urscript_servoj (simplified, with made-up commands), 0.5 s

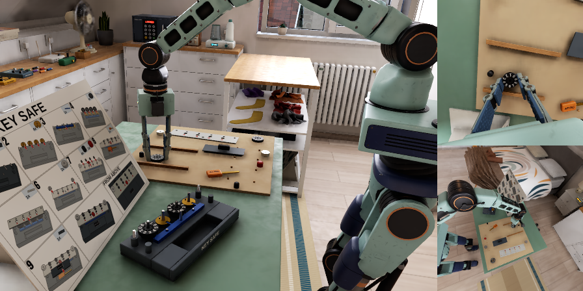R joints -21 62 -10 68 11 50 62, 630 170 32, 0 0 -100, -79 -61 0, 37. Torso joints 438. Base. Camera 120 995 476, 33 -86 -40, -92 -38 5
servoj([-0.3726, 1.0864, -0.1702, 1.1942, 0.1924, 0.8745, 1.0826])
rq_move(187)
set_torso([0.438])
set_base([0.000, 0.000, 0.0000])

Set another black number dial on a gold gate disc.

servoj([-0.4881, 0.8963, -0.2233, 1.3295, 0.2049, 0.9371, 1.2741])
rq_move(205)
